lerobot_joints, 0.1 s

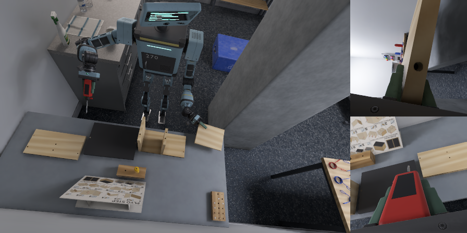R joints 37 66 -7 126 51 -77 37, 494 -397 1122, 76 0 -65, 0 -100 0, 42. L joints 15 5 2 86 -81 -54 -7, 484 466 842, 56 83 -9, -15 -1 -99, 18. Torso joints 493. Base. Camera 1110 84 2058, -49 9 -87, -10 98 15
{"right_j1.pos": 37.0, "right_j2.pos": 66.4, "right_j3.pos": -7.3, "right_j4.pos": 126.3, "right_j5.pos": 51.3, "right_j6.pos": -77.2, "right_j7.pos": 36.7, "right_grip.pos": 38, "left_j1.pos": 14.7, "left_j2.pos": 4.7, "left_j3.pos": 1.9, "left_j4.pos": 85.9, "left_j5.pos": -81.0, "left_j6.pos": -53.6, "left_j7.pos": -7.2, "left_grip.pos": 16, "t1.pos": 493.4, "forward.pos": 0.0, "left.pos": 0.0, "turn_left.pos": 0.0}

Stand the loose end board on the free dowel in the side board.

{"right_j1.pos": 36.8, "right_j2.pos": 66.5, "right_j3.pos": -7.1, "right_j4.pos": 126.5, "right_j5.pos": 51.4, "right_j6.pos": -77.2, "right_j7.pos": 36.8, "right_grip.pos": 29, "left_j1.pos": 11.5, "left_j2.pos": 6.4, "left_j3.pos": 3.4, "left_j4.pos": 94.6, "left_j5.pos": -70.4, "left_j6.pos": -48.7, "left_j7.pos": -22.5, "left_grip.pos": 0, "t1.pos": 493.7, "forward.pos": 0.2, "left.pos": 0.2, "turn_left.pos": 0.0}
